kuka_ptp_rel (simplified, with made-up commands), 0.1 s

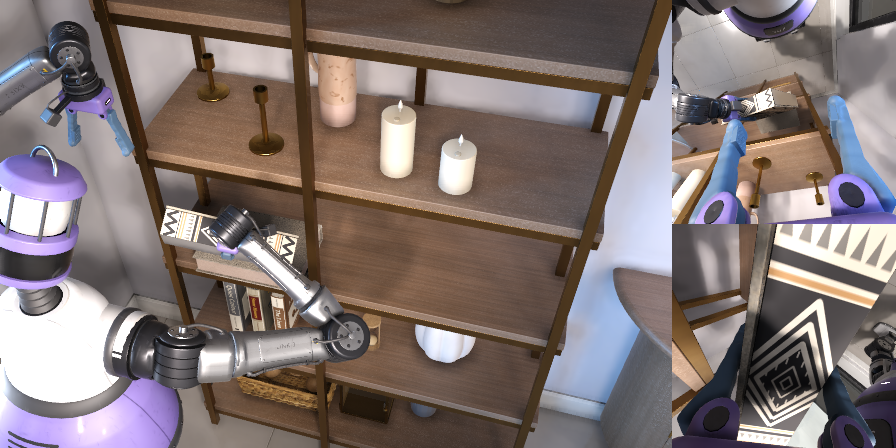R joints 59 53 -31 137 74 -96 -29, 421 -199 1178, 54 33 -77, -81 -3 -58, 69. L joints 164 -5 -118 52 -13 115 -124, 308 -18 1503, 0 0 -100, 0 100 0, 100. Torso joints 308. Camera -595 -778 2354, 67 22 -71, 29 -96 -2

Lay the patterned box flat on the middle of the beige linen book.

R: PTP_REL {A1 0.77, A2 -3.35, A3 -4.80, A4 -0.50, A5 -8.52, A6 -0.18, A7 1.19}
R: GRIP(58.5)
L: PTP_REL {A1 0.00, A2 -0.04, A3 0.00, A4 -0.08, A5 0.00, A6 0.05, A7 0.00}
